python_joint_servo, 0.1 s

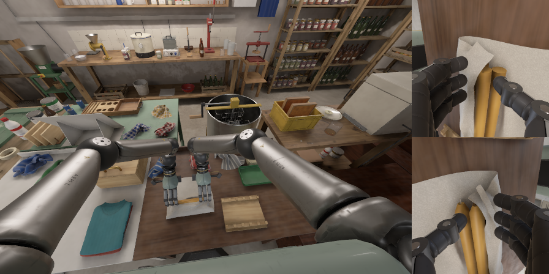R joints 73 -4 -123 51 -74 34 -36, 411 -32 60, -56 -1 -83, -83 -1 56, 32, tips 0 -25 145, 23 24 147, 0 24 147, -23 24 147. L joints 74 11 -122 62 -74 30 -40, 409 136 60, -57 0 -82, 82 0 -57, 30, tips 0 24 145, 23 -23 147, 0 -24 147, -23 -23 146. Torso joints 889. Base. Camera 137 -8 816, 68 -8 -73, -11 -99 0
right.servo_j([1.275, -0.069, -2.145, 0.890, -1.290, 0.595, -0.622])
right.gripper.move(0.032)
right.move_thumb(0.000, -0.025, 0.145)
right.move_index(0.023, 0.024, 0.147)
right.move_middle(0.000, 0.024, 0.147)
right.move_ring(-0.023, 0.024, 0.147)
left.servo_j([1.299, 0.186, -2.124, 1.078, -1.298, 0.515, -0.701])
left.gripper.move(0.030)
left.move_thumb(0.000, 0.024, 0.145)
left.move_index(0.023, -0.023, 0.147)
left.move_middle(0.000, -0.024, 0.147)
left.move_ring(-0.023, -0.023, 0.146)
torso.move(0.889)
base.move(0.000, 0.000, 0.000)

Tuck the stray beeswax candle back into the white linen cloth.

right.servo_j([1.280, -0.048, -2.123, 0.937, -1.282, 0.555, -0.593])
right.gripper.move(0.053)
right.move_thumb(0.000, -0.038, 0.145)
right.move_index(0.023, 0.036, 0.147)
right.move_middle(0.000, 0.036, 0.147)
right.move_ring(-0.023, 0.036, 0.147)
left.servo_j([1.301, 0.191, -2.116, 1.092, -1.294, 0.504, -0.691])
left.gripper.move(0.052)
left.move_thumb(0.000, 0.037, 0.145)
left.move_index(0.023, -0.035, 0.147)
left.move_middle(0.000, -0.036, 0.147)
left.move_ring(-0.023, -0.035, 0.146)
